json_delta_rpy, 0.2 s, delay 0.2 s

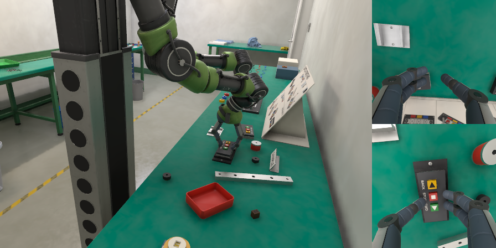R 308 162 40, 3 0 -100, 100 -1 3, 32, tips 0 -24 145, 12 25 147, -12 25 147. L 299 437 87, 0 0 -100, 2 100 0, 25, tips 0 21 146, 12 -20 147, -12 -20 147. Base. Camera 425 -707 490, -28 87 -40, 94 33 5

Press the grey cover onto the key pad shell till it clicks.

{"right": {"position": {"x": -1.5, "y": 1.8, "z": 11.6}, "grip": 0.55, "thumb": {"thumb_x": 0.0, "thumb_y": -8.5, "thumb_z": -0.4}, "index": {"index_x": 0.0, "index_y": 8.1, "index_z": -0.6}, "middle": {"middle_x": 0.0, "middle_y": 7.1, "middle_z": -0.5}}, "left": {"position": {"x": 0.3, "y": 0.4, "z": -0.3}}}
